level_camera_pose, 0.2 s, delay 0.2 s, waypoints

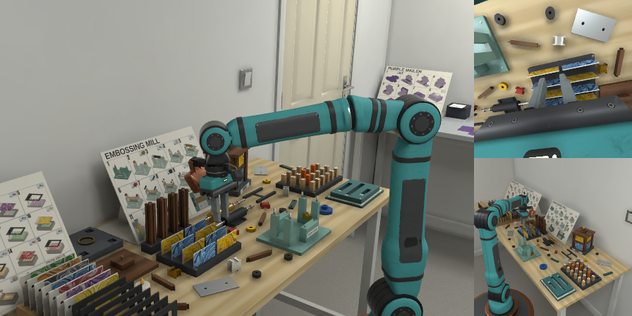R -32 618 1368, 9 100 -4, -58 1 -81, 27. Base. Camera 756, 1 31 95, 100 -2 0
R492654592509600496442501419027 B500500500

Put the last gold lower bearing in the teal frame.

R468662573507600496441501419027
